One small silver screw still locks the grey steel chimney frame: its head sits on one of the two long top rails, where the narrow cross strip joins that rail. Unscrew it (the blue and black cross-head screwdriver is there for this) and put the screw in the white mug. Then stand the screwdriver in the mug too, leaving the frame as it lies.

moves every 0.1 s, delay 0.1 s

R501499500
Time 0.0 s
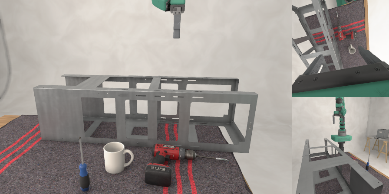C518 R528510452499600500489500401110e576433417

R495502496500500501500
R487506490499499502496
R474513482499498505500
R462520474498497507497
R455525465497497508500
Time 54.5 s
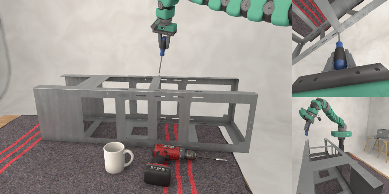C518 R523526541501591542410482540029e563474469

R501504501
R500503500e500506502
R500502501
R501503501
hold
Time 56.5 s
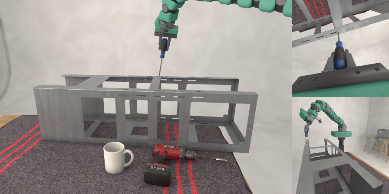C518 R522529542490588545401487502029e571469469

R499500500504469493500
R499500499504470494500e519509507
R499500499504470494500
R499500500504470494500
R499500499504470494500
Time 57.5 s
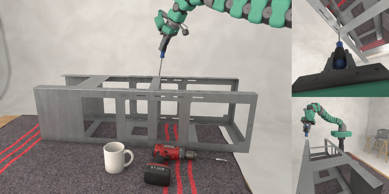C518 R520529540464588531453512412029e586481478

R500500499504471495500
R500500499504476496500
R500500499503482497500
R500500499503488497500
R500500500502493498500
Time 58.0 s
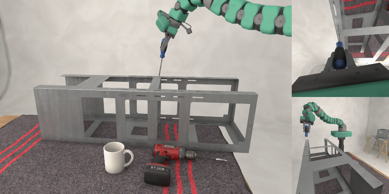C518 R520529539460590518498519402029e585484483

hold
hold
R500500500501499500500
hold
hold
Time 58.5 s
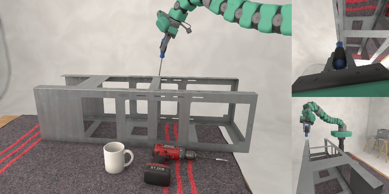C518 R520529539460590517505521402029e584483484

hold
R501496500
R502493499500501500500
R502491499499509501500
R501491500498519503500
R501494501497530505500
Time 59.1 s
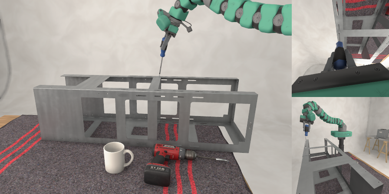C518 R521527539461590519500520402029e585482483

R501496502496538507500e503494486
R501497503495542508500
R503498502495544508500
R503497503496544508500
R504498501495544508500
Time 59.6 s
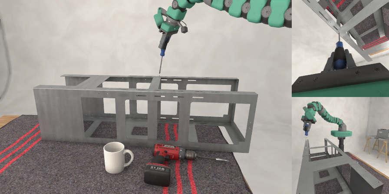C518 R521526540469588536435508424029e584478476

R503497502495543508500
R504497502495543508500
R503498500495544508500e470493493
R504499499495542507500
R503498499496535506500
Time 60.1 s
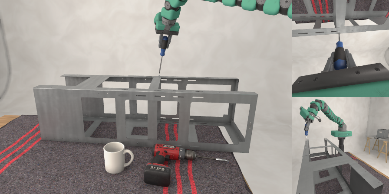C518 R523526541488589544401490495029e573470470

R503498498497528504500
R502500499498518502500
R501500499499510501500
hold
hold
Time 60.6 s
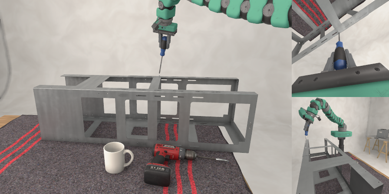C518 R524526541501591542410483539029e563475470

hold
hold
R500501499
R500504499e500495500
R500504500e499491499
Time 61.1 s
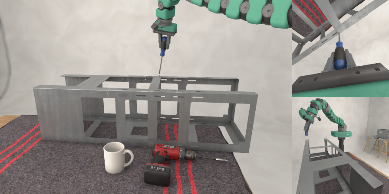C518 R523527541501591542410483540029e563476470

R500503500e498491499
R500502500500500500500e498495499
R500501500e498499499
hold
hold
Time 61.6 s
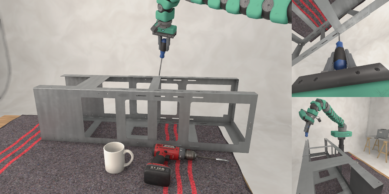C518 R523529541501591542410483540029e562473469

hold
R500500500500494499500
R500500500501487498500
R499500500502479496500
R498500500503473495500
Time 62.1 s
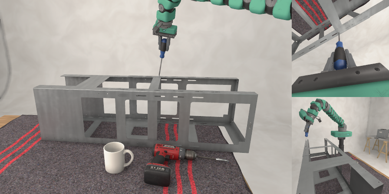C518 R523529541498590543405484528029e564470468

R498500500503470494500
R499500500503470494500
R498500501503470494500e514496503
R498500499504469493500
R498500499504469493500
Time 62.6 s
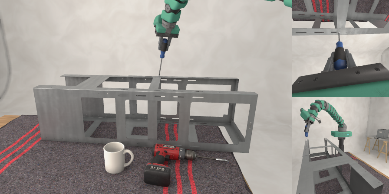C518 R522529541483588544403494475029e571462467

R498500499504470494500e515504507
R498500499504470494500
R499500499504470494500
R498500499504470494500e518518515
R498500499504470494500
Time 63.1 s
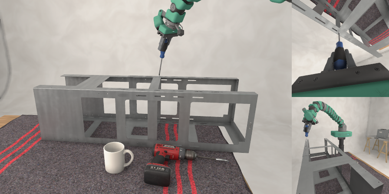C518 R520529540470588538431507428029e579464470

R499500499504470494500
R498500499504469494500
R499500498504470495500
R500500499503471495500
R500500499503476496500
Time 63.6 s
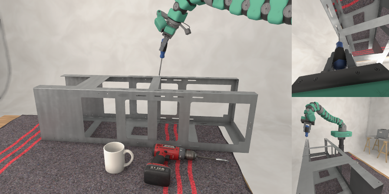C518 R520529539462589525479518404029e586477479

R499501499503481497500
R500500499502487498500
R499499500501493498500
R499499500501497499500
hold
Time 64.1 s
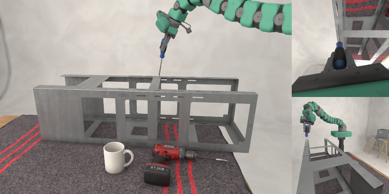C518 R520529539461590518504522402029e584482483

hold
hold
hold
hold
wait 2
R501496500
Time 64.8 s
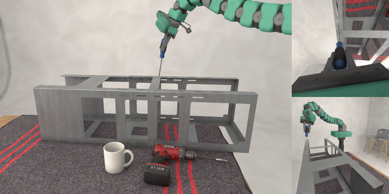C518 R520529539461590518505522402029e584482483

R501492499500501500500
R502490499499509501500
R502491500497519503500
R502493501496530506500
R501495502496538507500
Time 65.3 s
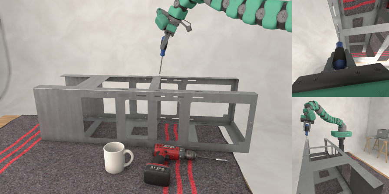C518 R520526539462590523485519403029e585480481

R502499502495543508500
R502499502495544508500
R504499502495543508500
R504497502495543508500
R504497501495544508500
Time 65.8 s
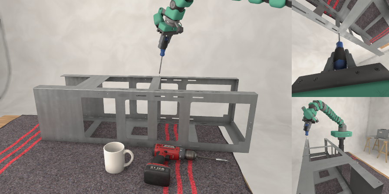C518 R521526540474588539419502442029e580466471

R504499500495544507500
R504500499495544507500e477509497
R504501500495542506500
R504499500496535505500
R503499499497528504500
